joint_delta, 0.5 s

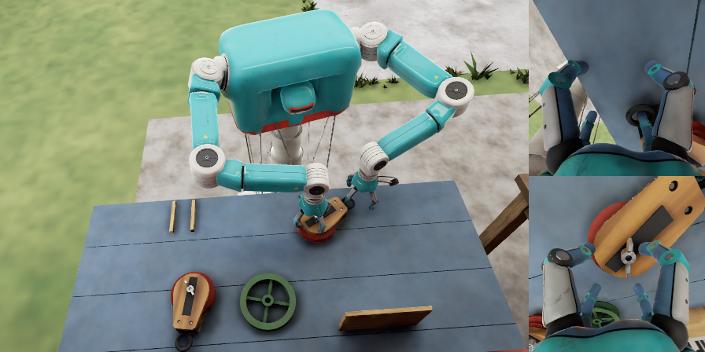R joints 80 31 -76 90 84 -84 61, 455 -67 910, -1 1 -100, 97 22 -1, 79, tips 0 -46 123, 46 0 123, 0 46 123, -46 0 123. L joints 78 44 -90 109 -101 70 99, 393 137 851, -1 -1 -100, 96 28 -1, 98, tips 0 56 123, 56 0 123, 0 -56 123, -56 0 123. Torso joints 463. Base. Camera 975 -325 1944, -57 13 -81, 28 96 -4

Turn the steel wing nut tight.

R500527494453516511427501t500500500i501500499m500501500r499500500 L500500500500500500500501t500500500i500500500m500500500r500500500
